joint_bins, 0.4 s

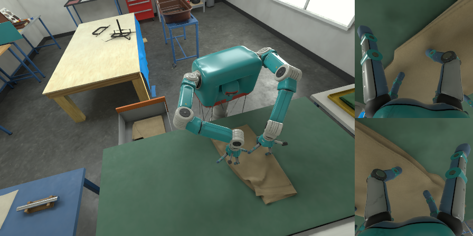R joints 86 51 -89 93 -87 72 59, 496 -207 254, 0 0 -100, -100 1 0, 66, tips 0 -40 123, 92 0 112, 0 40 123, -96 0 109. L joints 114 7 -130 60 -34 54 48, 514 -7 251, 0 0 -100, 100 -2 0, 66, tips 0 40 123, 92 0 112, 0 -39 123, -94 0 110. Torso joints 382. Base. Camera 854 -559 1190, -64 12 -76, 33 94 -12

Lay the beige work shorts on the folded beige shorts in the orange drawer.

123 124 126 122 124 124 126 134 128 128 128 128 128 128 128 128 128 128 128 128 120 124 127 120 127 128 126 134 128 128 128 128 128 128 128 128 128 128 128 128 128 128 128 128
